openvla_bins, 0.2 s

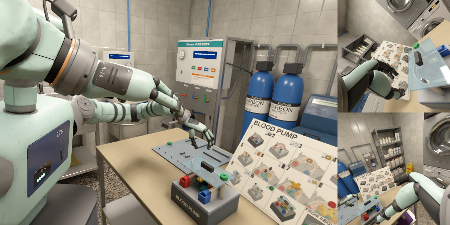R -32 -16 327, 19 32 93, 95 17 -25, 81, tips 13 -10 103, 18 89 104, 3 90 105. L 127 127 759, 24 93 27, -90 11 42, 36, tips 13 -15 105, 20 -63 105, 5 -64 106. Base. Camera 516, 5 -96 -28

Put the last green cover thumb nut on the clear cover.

128 128 128 128 128 128 255 128 128 128 128 128 128 128 128 128 118 123 156 125 107 111 115 128 128 128 128 128 128 128 128 128 128 128 128
